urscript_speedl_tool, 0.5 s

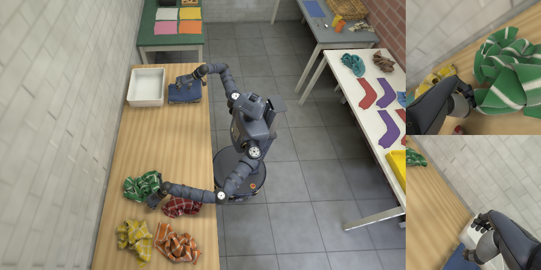R -155 1181 1136, -33 94 7, -90 -30 -32, 52, tips 15 13 125, 21 80 125, 4 80 125, -13 81 121, -28 83 110. L -320 1410 377, -1 100 0, 92 1 38, 0, tips 11 -52 119, 22 -51 124, 4 -56 125, -13 -50 122, -28 -52 109. Base. Camera 1423, -1 85 53, 100 1 0

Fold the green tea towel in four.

speedl(in_tool([0.000, 0.000, 0.000, 0.00, 0.00, 0.00]), a=5) # right
rq_move(117) # right
set_thumb([0.000, 0.000, 0.000]) # right
set_index([0.000, 0.000, 0.000]) # right
set_middle([0.000, 0.000, 0.000]) # right
set_ring([0.000, 0.000, 0.000]) # right
set_little([0.000, 0.000, 0.000]) # right
speedl(in_tool([0.006, 0.004, -0.060, 0.04, 0.01, 0.01]), a=5) # left
rq_move(255) # left
set_thumb([0.000, 0.000, 0.000]) # left
set_index([0.000, 0.000, 0.000]) # left
set_middle([0.000, 0.002, -0.001]) # left
set_ring([0.000, 0.000, 0.000]) # left
set_little([0.000, 0.000, 0.000]) # left
set_base([0.000, 0.000, 0.000])
